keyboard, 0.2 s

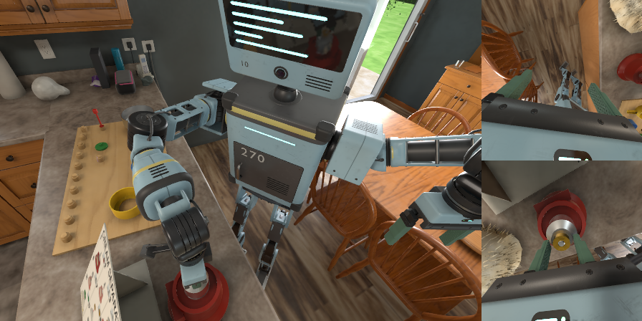R -79 599 213, 0 100 0, -31 0 95, 44. L 391 409 223, 0 100 0, -100 0 -1, 110. Base. Camera 797, 4 69 72, 100 -6 0

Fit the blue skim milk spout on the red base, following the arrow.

R> a4 r19 w2
